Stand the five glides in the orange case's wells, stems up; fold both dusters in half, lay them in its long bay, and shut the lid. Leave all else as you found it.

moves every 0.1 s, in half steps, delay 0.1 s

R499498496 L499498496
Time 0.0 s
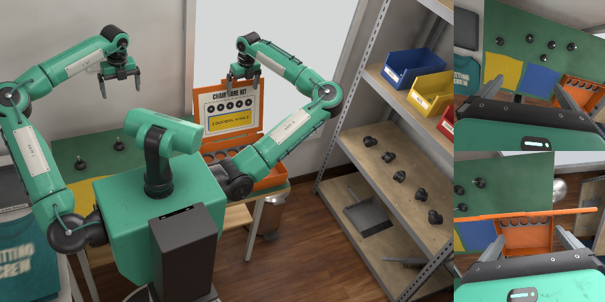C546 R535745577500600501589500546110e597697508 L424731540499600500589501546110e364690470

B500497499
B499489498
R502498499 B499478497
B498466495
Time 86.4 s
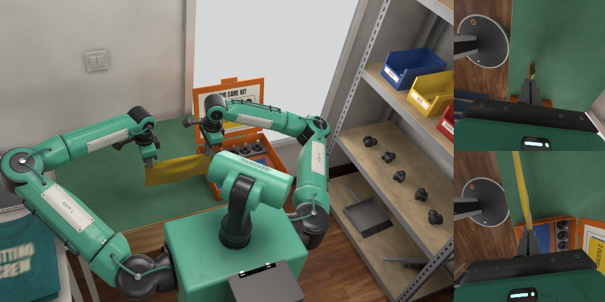C546 R507768509492600498463499593002e597738515 L457768490507600503463500593002e385704421

R605500521 L605500521
R607500522 L605500521501500497500
R605500523 L605500521e575492565
R604500522 L605500521e580490562
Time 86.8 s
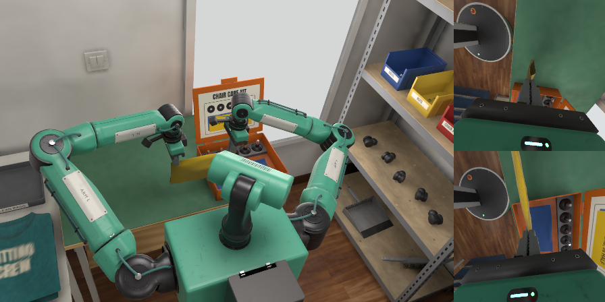C546 R529768514492600498463499593002e618741508 L479769495507600503463500593002e399701436

R604500522 L605500521e582494558
R603498520 L603500520e584500557
R604498522 L603500520e586502553
R601500521 L600500520e587504547
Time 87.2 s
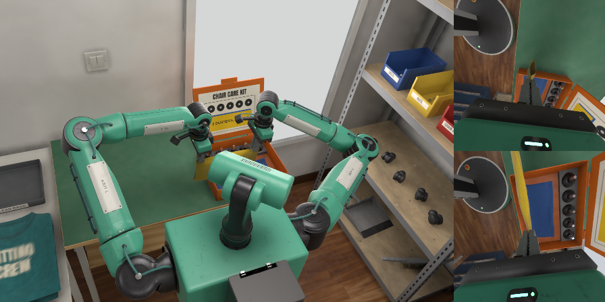C546 R551768519492600498463499593002e637742498 L501769500507600503463500593002e416699448

R594502518 L594500518e584506540
R583500516 L585498515
R564498512 L566498511
R544496509 L543500507
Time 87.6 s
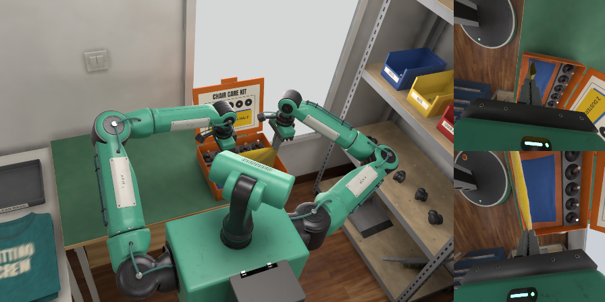C546 R571769524492600497463500593002e651743486 L521769504507600503463500593002e434699457

R521498503 L521500503
R504498499
hold
hold
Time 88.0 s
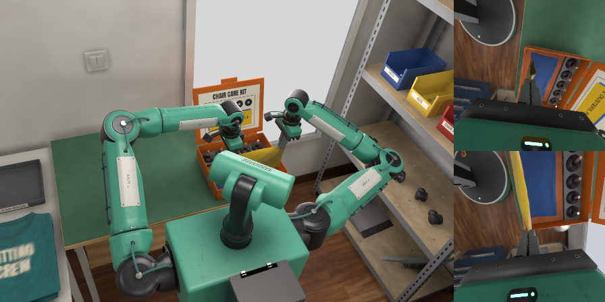C546 R575769525493600498463500593002e655743482 L525770505507600503463500593002e440700459

hold
R501498497
R498498497 L496498498
L495498496
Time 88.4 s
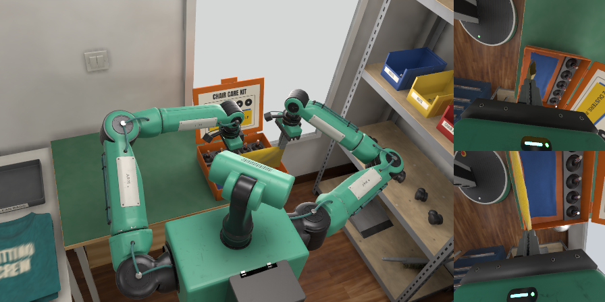C546 R575769525493600498463500593002e655743482 L525770505507600503463500593002e440700459

hold
hold
L498498497
hold
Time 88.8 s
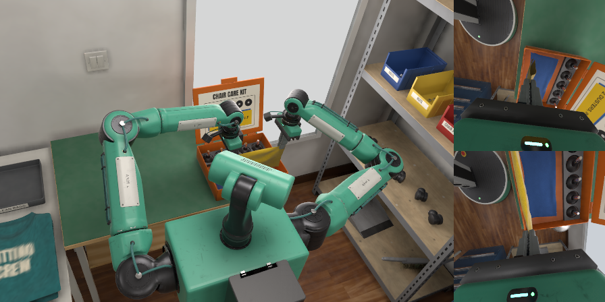C546 R575769525493600498463500593002e655743482 L525770505507600503463500593002e439700459

hold
hold
hold
hold
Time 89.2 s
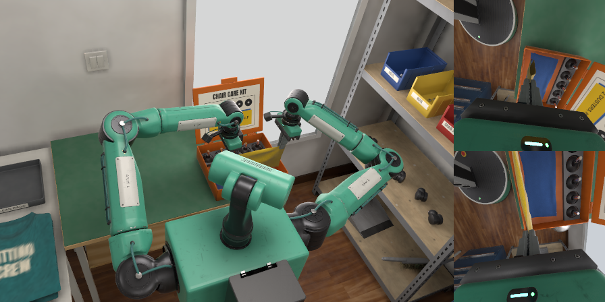C546 R575769525493600498463500593002e655743482 L524770505507600503463500593002e439700459

hold
hold
R499520496 L499522496
R502544492 L500546493
R504562485 L504562488
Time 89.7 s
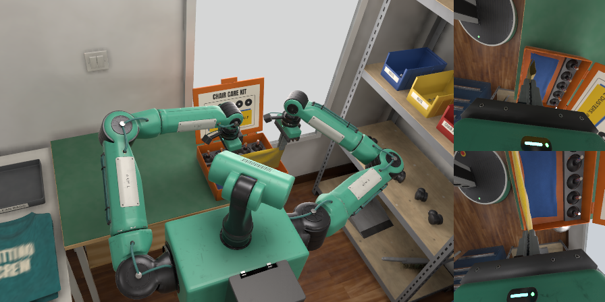C546 R575772524493600498463500593002e655743482 L524773505507600503463500593002e439701459

R505564479 L507562481
R510558469 L510558469
R513548462 L512548461
R510544469 L510544469e512510507
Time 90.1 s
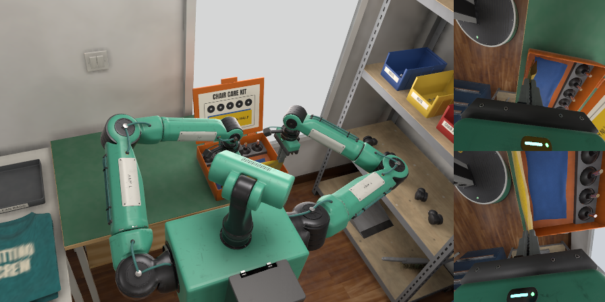C546 R577785520493600498463500593002e659746477 L526786501507600503463500593002e439706461

R503544483498500501500 L504546485
R494542509 L495542511
R485536532 L485538532
R480530545e475506534 L480530545
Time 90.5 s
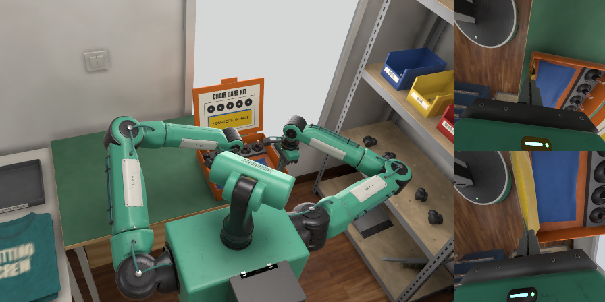C546 R577794519492600497463500593002e661747474 L527795500507600503463500593002e441709463

R477528549e471508536 L477528549500500500500
R480524549 L479524548
R481526547 L481526547
R481526547 L481526547
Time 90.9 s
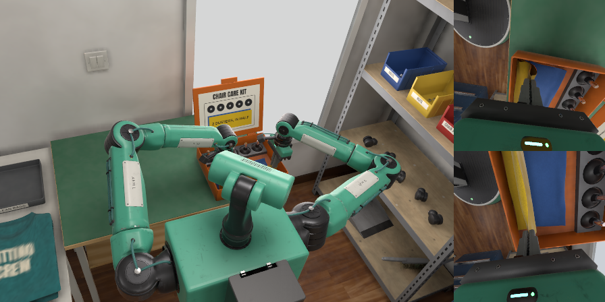C546 R573800530492600496463500593002e656749481 L523801510507600503464500593002e441716465

R480526545 L480528545
R480528542 L480528542
R482528538 L482528538
R483528536 L484530537
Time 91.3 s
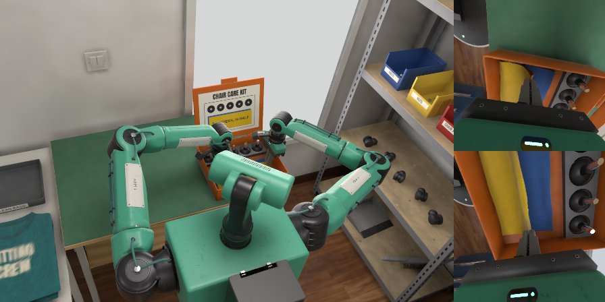C546 R569807540492600497463500593002e649753487 L519807520507600503464500593002e442722467

R485528534 L485530534
R487528531 L485528532
R487524528 L486524526
R490514521 L489516519
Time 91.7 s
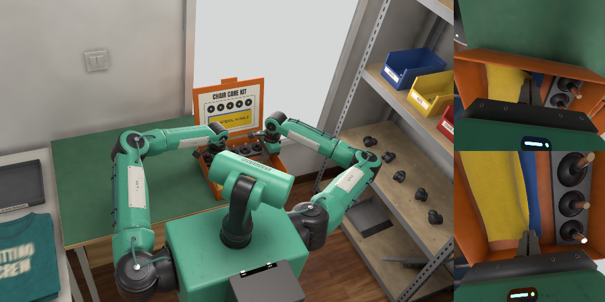C546 R566813547492600497463500593002e644756492 L516814528507600503464500593002e443729468

R493504514502500499514 L493506514500500500514
R495498511 L495498511
R493496512 L495496511
R493492512 L492494510
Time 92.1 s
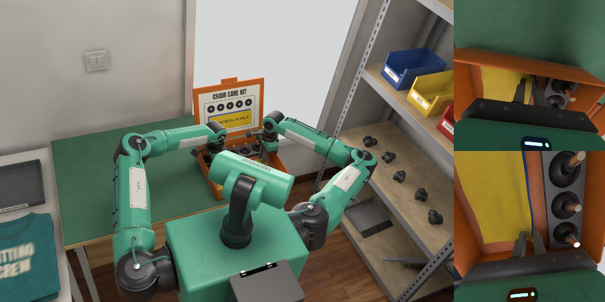C546 R565815551493600497463500593016e641757494 L514815531507600502464500593016e444731469

R492488510 L492490510
L496490505
hold
R501496497
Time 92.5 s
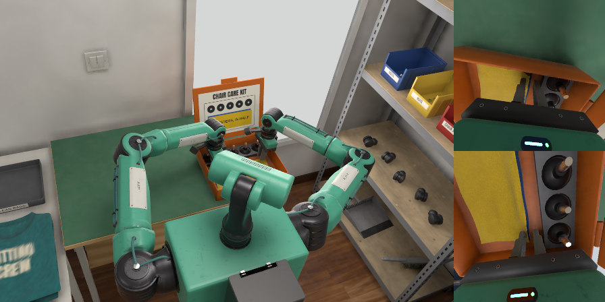C546 R564813553493600497463500593016e639757495 L514814533507600503464500593016e445732469

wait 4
R498498497
hold
hold
hold
R499476498e498488504 L499474496
R499450498 L501446490
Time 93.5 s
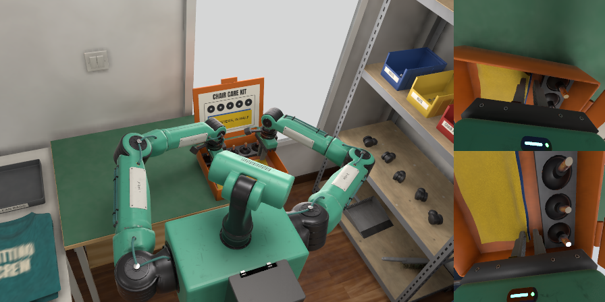C546 R564813553493600497463500593016e639757495 L514814533507600503464500593016e445732469

R497422499 L500416483502504499500
R494406499503500501503 L499402477502508499506
R487394502 L490414468501520502500e480448485
R481394503506500501506 L482440459501530502510e473460485
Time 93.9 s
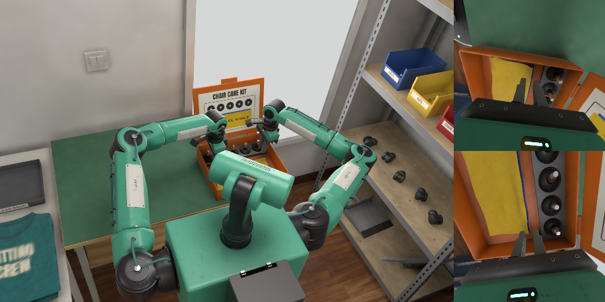C546 R563799553493600498463499593017e639752496 L514799531508600503466500594017e442723467

R472396509508500502500 L479462454501538502500
R466400511510500501506 L476474454499538503505
R458402514511502502500e465464526 L475478456499538503500
R452404515513502501506e457458526 L475480456501538502505
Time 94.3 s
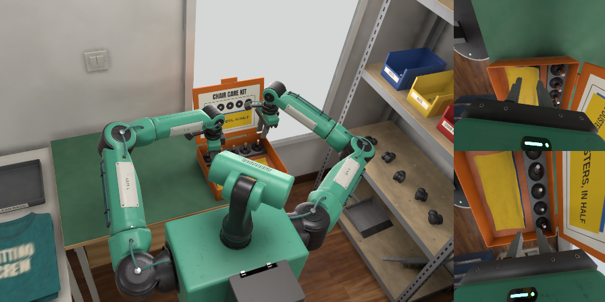C546 R558778555492600503463494593029e635746500 L510790522506600502490499599032e435716463

R451406516516500502500 L477480455501538502500
R446406517516500502507 L477480455501538502505
R447406519517500503500 L478478457499538503500
R447406519517500503506 L477480455499538503505
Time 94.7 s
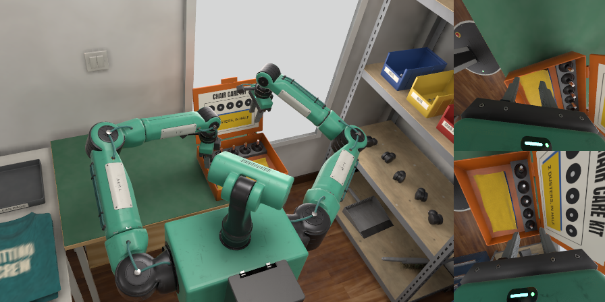C546 R548759559490599513464484592042e626737505 L505786513505600501518498598042e427713460

R447406519517502503500 L477480455501538502500
R445408522517502500505 L474480455501538502505e469488482
R443416534516500502500 L474478455501538502500
R443426548514500503500 L475478456499538503505
